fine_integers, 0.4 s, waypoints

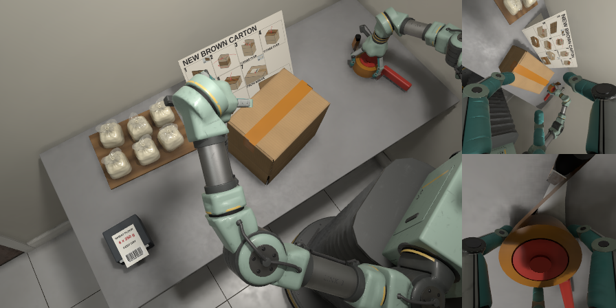R 455 -614 27, 0 -1 -100, -81 -59 1, 100, tips 0 -55 147, 50 29 147, -54 29 146. L 608 125 523, 22 -50 -84, 85 -33 41, 88, tips 0 52 147, 45 -26 147, -45 -26 146. Base. Camera 317 469 1252, 25 -32 -92, -79 -61 0
45512,-61397,2734,27925,-14207,46,9973,0,-5454,14683,4988,2932,14662,-5393,2892,14644,60840,12520,52284,21851,13558,-1115,8784,0,5199,14656,4500,-2607,14667,-4484,-2587,14644,0,0,0

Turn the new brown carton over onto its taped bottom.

45428,-61411,2649,27904,-14205,66,11296,0,-6397,14682,5734,3369,14660,-6121,3313,14667,60820,12551,52293,21842,13552,-1115,8833,0,5202,14657,4527,-2632,14668,-4513,-2613,14645,-6,7,1
